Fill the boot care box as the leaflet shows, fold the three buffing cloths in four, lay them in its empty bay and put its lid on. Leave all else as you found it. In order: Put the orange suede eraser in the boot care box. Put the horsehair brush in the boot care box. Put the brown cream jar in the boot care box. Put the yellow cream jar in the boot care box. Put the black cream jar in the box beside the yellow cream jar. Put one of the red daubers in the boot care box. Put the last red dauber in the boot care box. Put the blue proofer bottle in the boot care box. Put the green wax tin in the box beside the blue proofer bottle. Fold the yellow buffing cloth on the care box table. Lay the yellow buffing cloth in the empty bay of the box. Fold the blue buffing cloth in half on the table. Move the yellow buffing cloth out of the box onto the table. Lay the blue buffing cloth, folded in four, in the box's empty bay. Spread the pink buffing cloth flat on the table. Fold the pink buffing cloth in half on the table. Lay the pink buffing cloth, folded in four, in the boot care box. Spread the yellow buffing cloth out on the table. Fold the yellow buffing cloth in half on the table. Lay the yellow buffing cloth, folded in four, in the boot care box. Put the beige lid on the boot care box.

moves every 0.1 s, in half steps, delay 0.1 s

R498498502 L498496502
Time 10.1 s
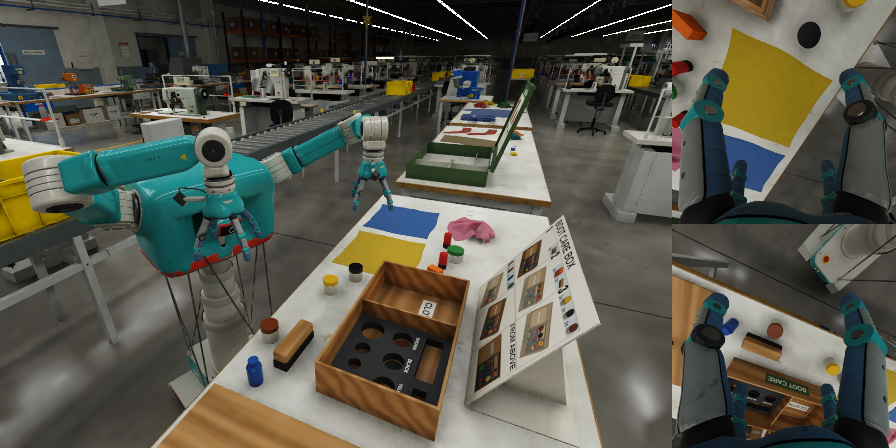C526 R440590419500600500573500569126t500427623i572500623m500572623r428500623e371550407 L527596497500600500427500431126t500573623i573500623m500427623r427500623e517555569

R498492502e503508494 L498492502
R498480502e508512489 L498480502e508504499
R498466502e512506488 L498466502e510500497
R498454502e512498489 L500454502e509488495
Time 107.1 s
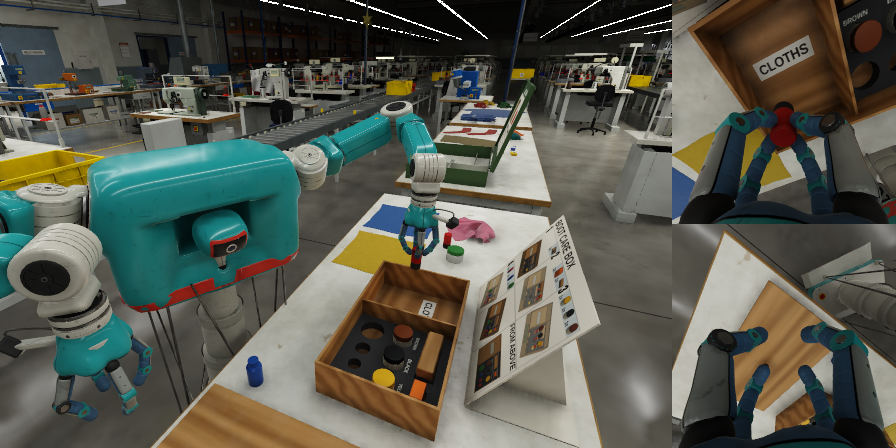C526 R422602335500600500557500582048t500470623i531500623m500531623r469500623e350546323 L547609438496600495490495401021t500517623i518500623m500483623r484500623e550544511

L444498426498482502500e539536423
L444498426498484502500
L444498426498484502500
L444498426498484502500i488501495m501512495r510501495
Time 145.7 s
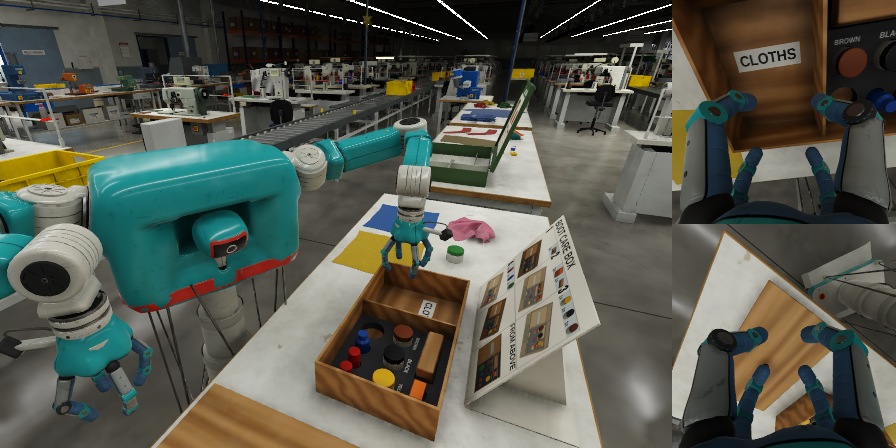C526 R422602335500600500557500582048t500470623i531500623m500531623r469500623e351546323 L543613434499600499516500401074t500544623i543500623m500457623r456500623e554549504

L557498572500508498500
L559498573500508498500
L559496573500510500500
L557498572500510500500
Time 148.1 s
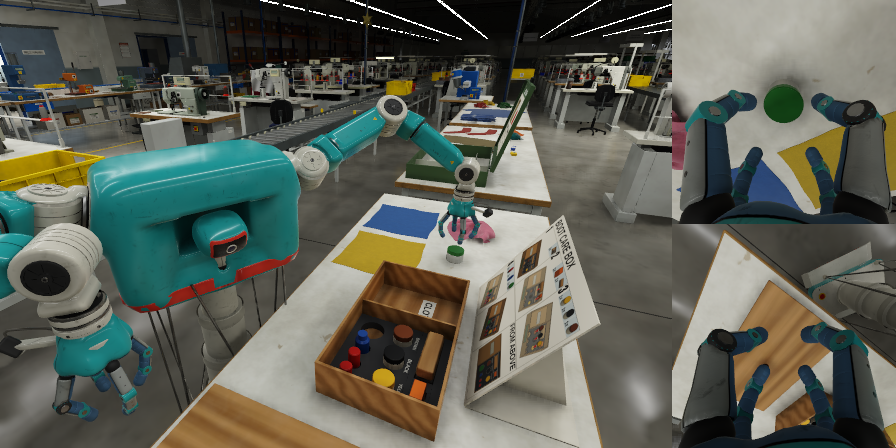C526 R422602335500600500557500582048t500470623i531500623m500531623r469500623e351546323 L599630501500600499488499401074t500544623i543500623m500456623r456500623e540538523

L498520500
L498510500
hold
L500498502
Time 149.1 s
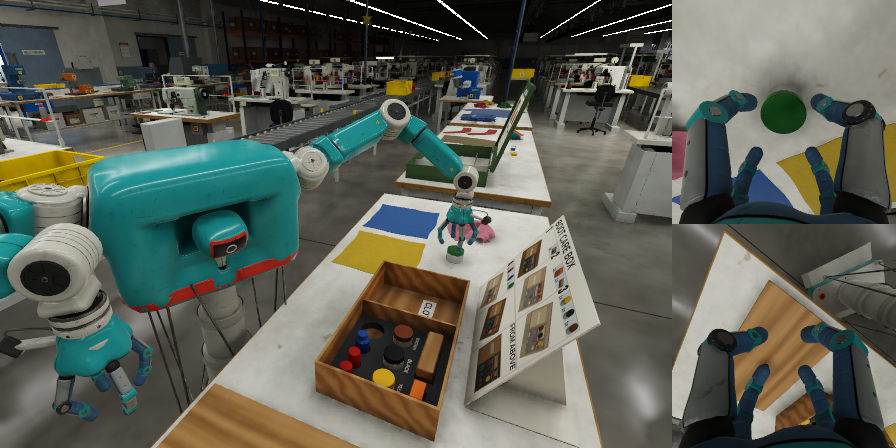C526 R422602335500600500557500582048t500470623i531500623m500531623r469500623e351546323 L599636501500600499488499401070t500542623i542500623m500458623r458500623e543541521

L502522500t500495499i494500499m500506499r506500499
L500520500t500499500i500500501m500500501r500500501
L500516500t500501500m500499500r499500500
L500510500r498500500
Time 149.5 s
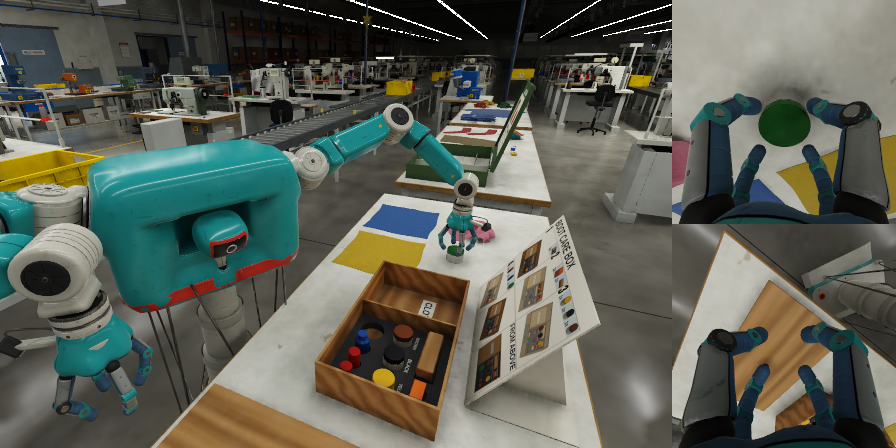C526 R422602335500600500557500582048t500470623i531500623m500531623r469500623e351546323 L599641501500600500488500401062t500538623i537500623m500463623r462500623e544544520

L498504502t500501500i501500500
L498500502
hold
hold
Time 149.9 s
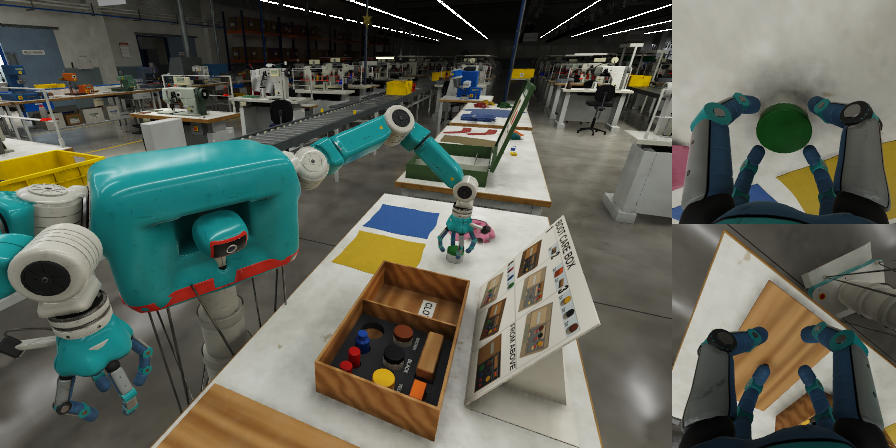C526 R422602335500600500557500582048t500470623i531500623m500531623r469500623e351546323 L599642501500600500489500401066t500540623i539500623m500460623r460500623e545544520

Lt500495500i495500500m500505500r505500500
hold
L500498500t500495500i495500500r505500500
Lt500495500i495500500m500505500r505500500
Lt500495500i495500500m500505500r505500500
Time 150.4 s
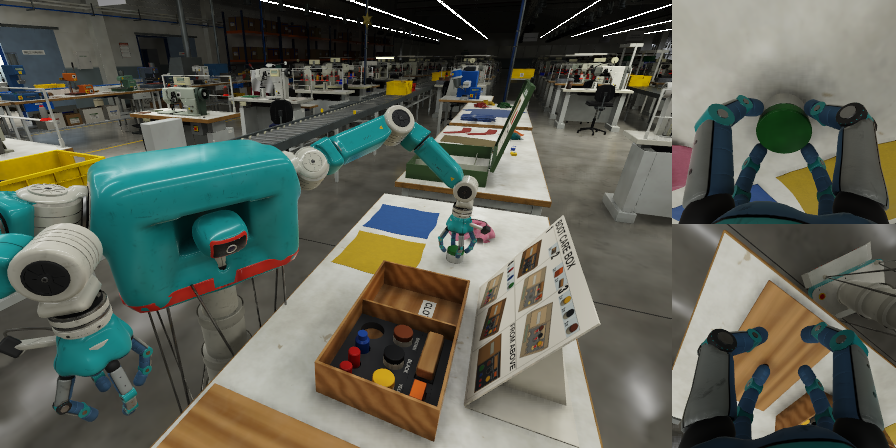C526 R422602335500600500557500582048t500470623i531500623m500531623r469500623e351546323 L599643500500600500489500401055t500534623i534500623m500465623r466500623e545544520

Lt500495500i495500500r505500500
Lt500501500i495500500m500505500r505500500
Lt500498499i496500499m500503499r503500499
Lt500493498i490500497m500509497r509500497
Lt500487496i484500494m500515495r515500495
Lt500487496i482500494m500516495r517500494
Lm500516495
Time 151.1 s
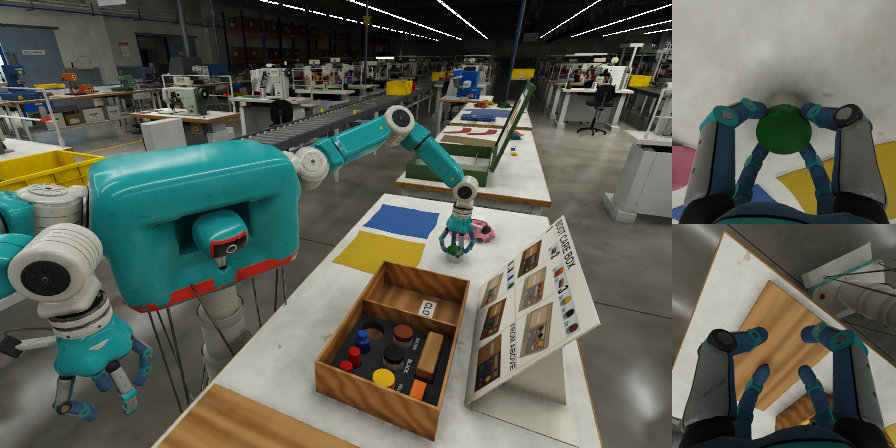C526 R422602335500600500557500582048t500470623i531500623m500531623r469500623e351546323 L599643500500600500489500401048t500530623i531500623m500469623r469500623e545544520

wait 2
L498488500
L498476500
L500460500
L498448502
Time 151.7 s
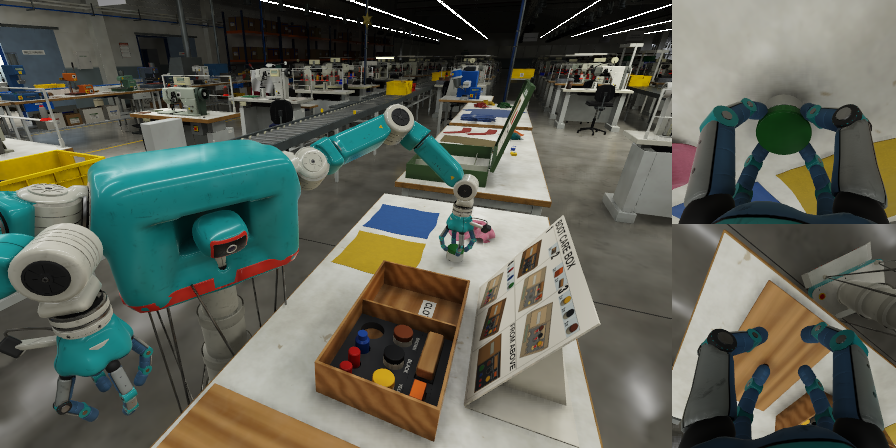C526 R422602335500600500557500582048t500470623i531500623m500531623r469500623e351546323 L599640500500600500488500401048t500530623i531500623m500469623r469500623e544542521

L498432500
L498418500
L495410495
L489412488
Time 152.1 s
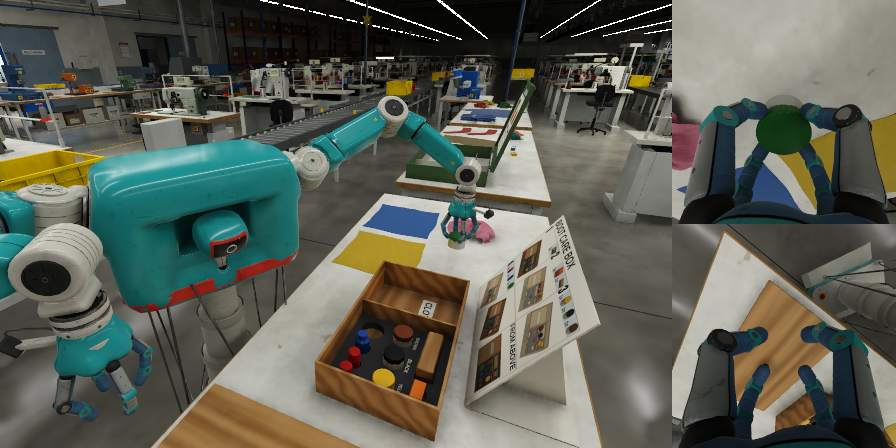C526 R422602335500600500557500582048t500470623i531500623m500531623r469500623e351546323 L599625500500600500489500401048t500530623i531500623m500469623r469500623e538535524

L472428470500496500500e473478519
L455450449500492500500
L444472436502490500500
L441490433502490500500
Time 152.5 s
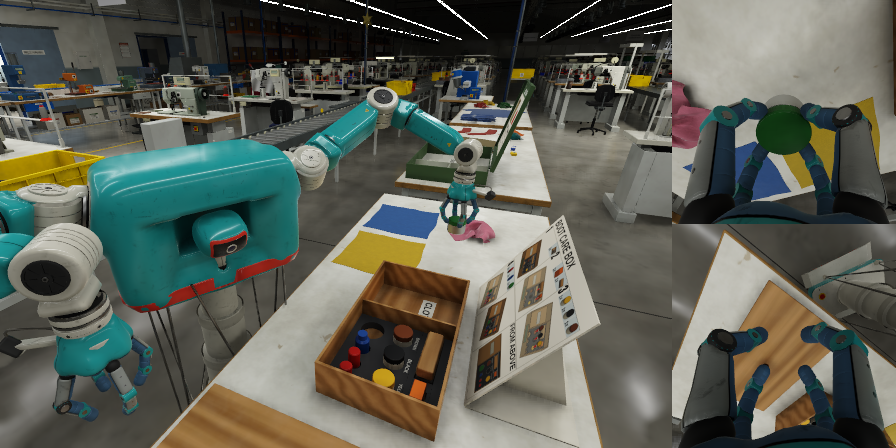C526 R422602335500600500557500582048t500470623i531500623m500531623r469500623e351546323 L592611492500600500492501400048t500530623i531500623m500469623r469500623e533531527

L441498431502490500500
L439498429500490502500
L437498429500490502500
L439498429500490500500
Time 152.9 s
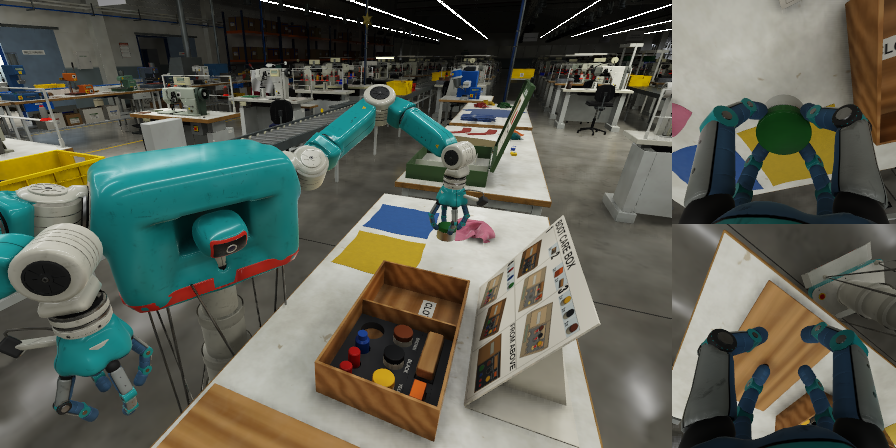C526 R422602335500600500557500582048t500470623i531500623m500531623r469500623e351546323 L580611479499600502498502400048t500530623i531500623m500469623r469500623e533530526

L439498429500490500500
L439496429502490502500
L439496431502490502500
L441496431500490500500
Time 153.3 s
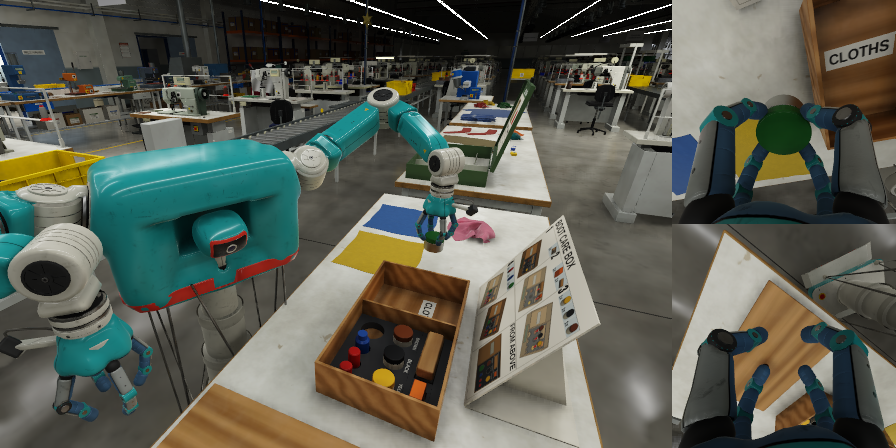C526 R422602335500600500557500582048t500470623i531500623m500531623r469500623e351546323 L567611463499600503506503400048t500530623i531500623m500469623r469500623e537533523

L441496429500490500500
L439498429500490502500
L439498429500490502500
L439496431500490500500
